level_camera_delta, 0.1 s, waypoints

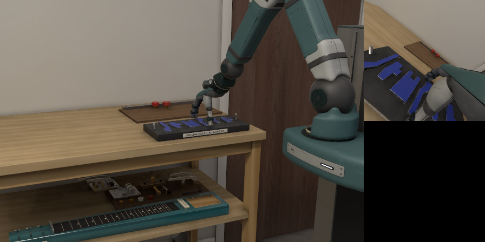R 73 415 1555, -14 99 -3, -44 -3 90, 96, tips 15 -15 122, 21 108 123, 4 109 124. Base. Camera 454, 0 26 97, 100 -1 0

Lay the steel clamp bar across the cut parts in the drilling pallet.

R500452500500499499500t500500500i500500500m500500500
